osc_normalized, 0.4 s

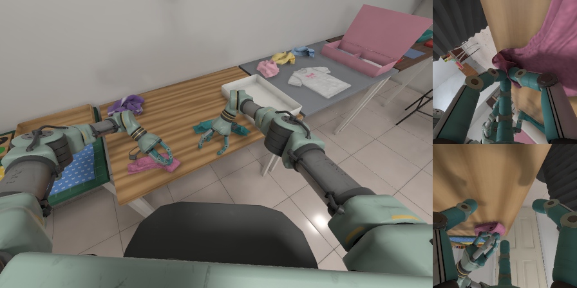R 554 58 836, -34 46 -82, -94 -18 29, 89, tips 0 -53 147, 46 26 146, -46 26 147. L 470 232 821, -37 -68 -63, 30 56 -77, 1, tips 0 15 146, 5 -2 146, -5 -1 147. Base. Head 3 52. Camera 103 6 1426, 62 3 -79, 5 -100 0

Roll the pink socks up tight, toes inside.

[0.000, 0.000, 0.000, 0.000, 0.000, 0.000, -0.27, 0.000, 0.000, 0.000, 0.000, 0.000, 0.000, 0.000, 0.000, 0.000, -0.004, -0.011, 0.000, 0.000, 0.000, 0.000, 0.93, 0.000, 0.012, 0.008, 0.006, -0.007, 0.011, -0.011, -0.008, 0.009, 0.000, 0.000, 0.000, 0.000, 0.000]
